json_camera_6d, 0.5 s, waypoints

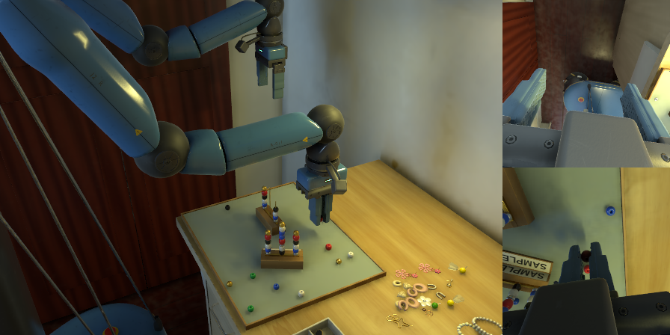R 149 107 1051, 3 86 51, 91 -24 34, 13. L 52 -223 1341, 3 86 51, 37 47 -80, 94. Base. Camera 695, -3 -86 -51
{"right": {"position": [0.149, 0.107, 1.051], "rotation": [-0.414, -0.456, 0.787, 0.910, -0.238, 0.341], "gripper": 0.013}, "left": {"position": [0.052, -0.223, 1.341], "rotation": [0.928, -0.212, 0.306, 0.371, 0.468, -0.802], "gripper": 0.094}, "base": [0.000, 0.000, 0.000]}

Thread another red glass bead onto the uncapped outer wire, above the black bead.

{"right": {"position": [0.064, 0.052, 1.039], "rotation": [-0.414, -0.459, 0.786, 0.910, -0.236, 0.341], "gripper": 0.009}, "left": {"position": [0.052, -0.223, 1.341], "rotation": [0.928, -0.214, 0.305, 0.371, 0.468, -0.802], "gripper": 0.094}, "base": [0.000, 0.000, 0.000]}
